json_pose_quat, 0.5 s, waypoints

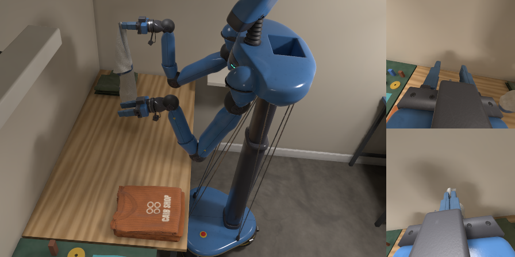R 644 -270 722, 100 -1 -10, -1 -100 0, 5. L 577 189 538, 96 0 -28, 1 -100 0, 49. Base. Camera 323 1342 1479, -5 -75 -66, -99 -2 10
{"right": {"position": [0.644, -0.270, 0.722], "rotation": [0.006, 0.741, -0.003, 0.672], "gripper": 0.005}, "left": {"position": [0.577, 0.189, 0.538], "rotation": [0.001, -0.799, -0.003, -0.601], "gripper": 0.049}, "base": [0.000, 0.000, 0.000]}

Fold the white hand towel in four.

{"right": {"position": [0.643, -0.270, 0.722], "gripper": 0.007}}
